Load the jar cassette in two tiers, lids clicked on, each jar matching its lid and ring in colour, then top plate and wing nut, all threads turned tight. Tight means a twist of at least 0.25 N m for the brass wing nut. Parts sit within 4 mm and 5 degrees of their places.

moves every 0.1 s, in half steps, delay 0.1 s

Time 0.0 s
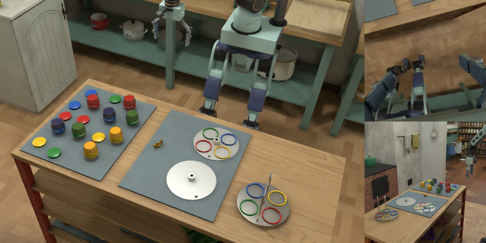C544 R491739635500600501408500539138e559623666

hold
B504500500
B516498498
B531496496
B544495495
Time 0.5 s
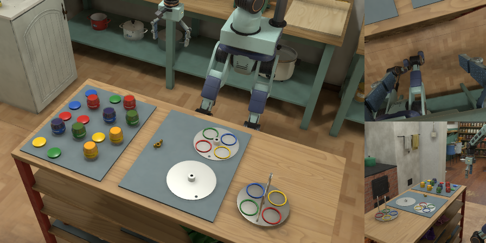C544 R489739632500600500408500539138e558623664

B552494495
B557493494
B557493494
B551494494
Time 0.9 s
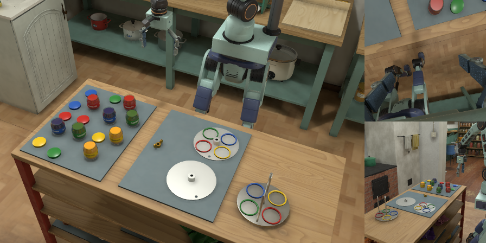C544 R476739613500600500409500541138e547623645

B541495495
B528497497
B512499499
hold
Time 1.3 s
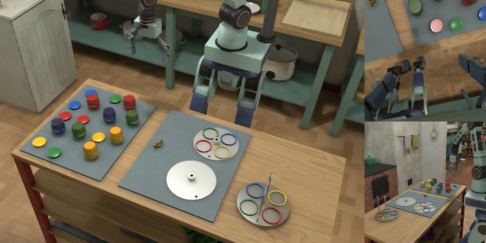C544 R467739600500600501409500542138e537623629

hold
hold
hold
hold
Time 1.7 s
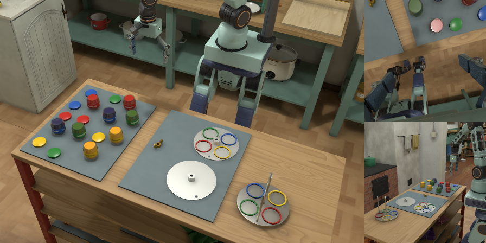C544 R468739601500600501409500542138e537623629

hold
R492494502500502500460
R479492504500504500460
R455508508500506500460
R434530512500508500460
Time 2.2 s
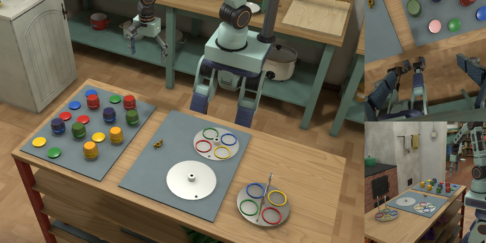C544 R465738601500600500410500543127e536623629

R419546514500510500460
R415552514500512500468
R413552515500512500500
R412552514499512502500
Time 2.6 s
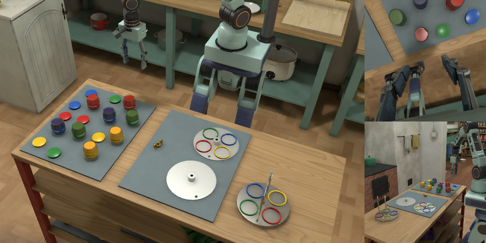C544 R449747604501600501413500549070e521630623

R412552514499512502500
R413552515499512502500
R413552515501512503500
R412552514501512503500
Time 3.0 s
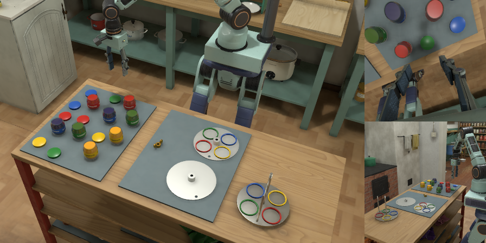C544 R430758607502600501418501557067e504643619

R413552513499512502500
R413552515499512502500
R415550514498512503500
R419548514500512504500
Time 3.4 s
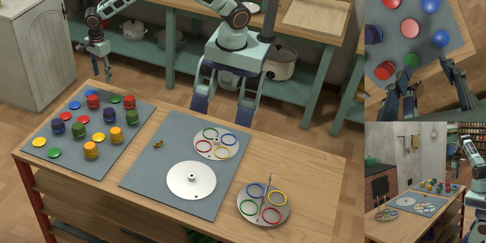C544 R411770611502600501423501564067e488660619

R434538512501510503500
R454528507499506502500
R476512502499504502500
hold
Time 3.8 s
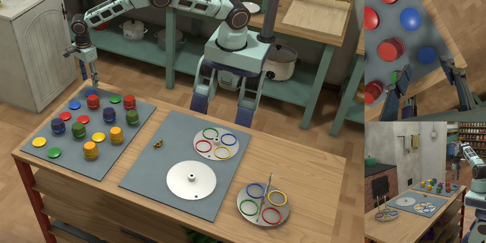C544 R397778613501600500428501569067e478677621

R498498499
hold
R500502500
R501516498
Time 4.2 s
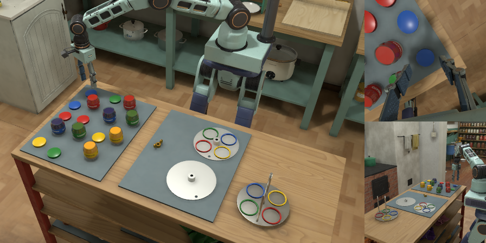C544 R396779613501600500429500570067e478678622

R501532498
R502548501
R502554501
R502546501501500503500
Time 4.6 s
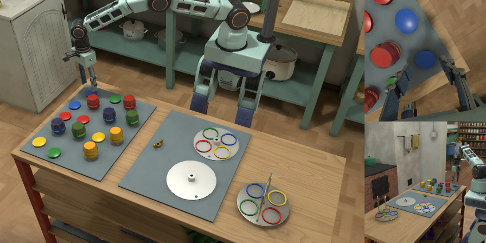C544 R397785613501600500429500570067e477681621

R500534500
R500522500
R500516500
R500512500
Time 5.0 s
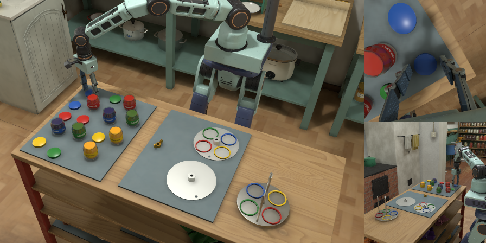C544 R397793613500600501429499570067e476685621

R500506500
R500502500
R500500500500500500473
hold
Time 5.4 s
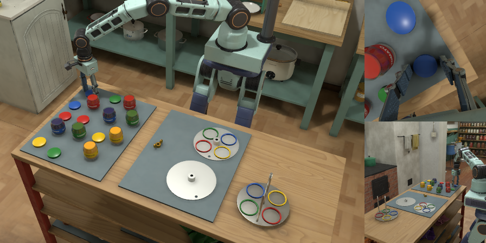C544 R397795613500600501429499570067e476686621

hold
hold
hold
hold
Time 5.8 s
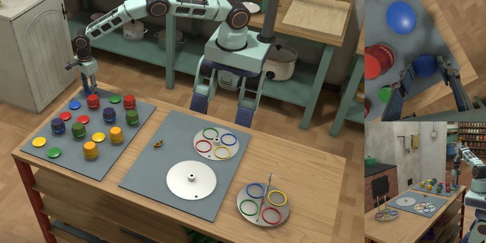C544 R397794613500600501429499570053e476686621

hold
hold
R500480500
R501454498
R504424493
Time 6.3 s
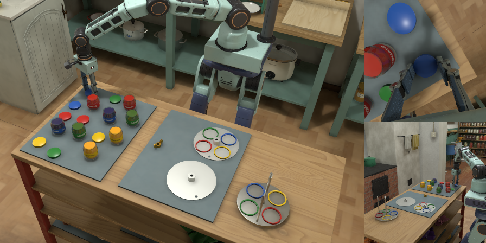C544 R397792613499600501429499570053e476685621

R508410484
R519420460
R531444437
R541472417
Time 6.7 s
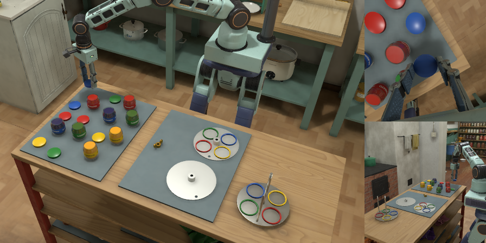C544 R400775607499600500429499570053e480674619

R544490412
R537500427
R527500448
R514500473
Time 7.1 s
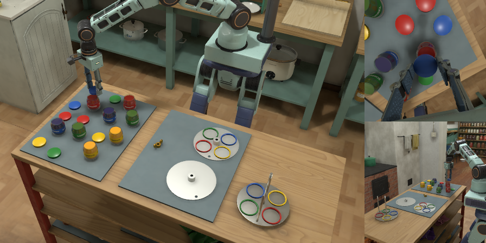C544 R408772590499600501429499570053e487668610

hold
hold
hold
hold
